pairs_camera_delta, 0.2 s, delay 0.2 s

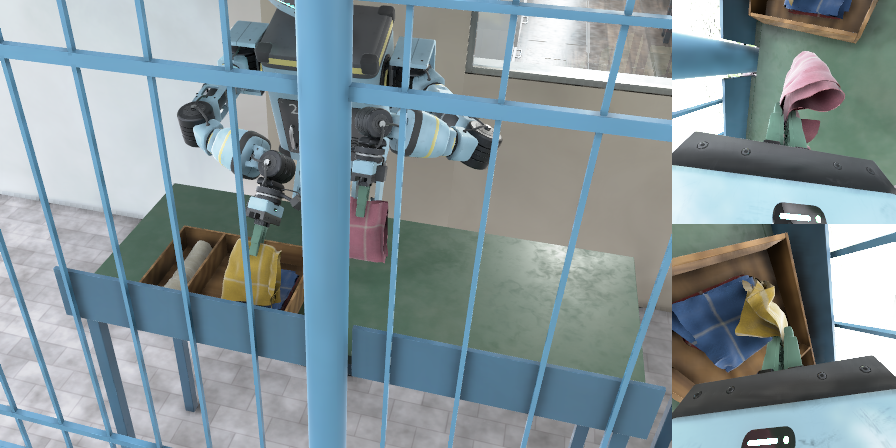R -193 64 1690, -25 97 -7, -27 -14 -95, 3. L 59 -29 1656, -13 98 17, 24 -14 96, 4. Base. Camera 1170, 0 -82 -58

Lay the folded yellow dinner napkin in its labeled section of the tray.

R: position x=+5 y=+0 z=+20 rotation rx=-0.5 ry=-0.3 rz=+0.5 grip=-3 | L: position x=+0 y=+0 z=+0 grip=+1 | base forward=+0 left=+0 turn_left=+0.0
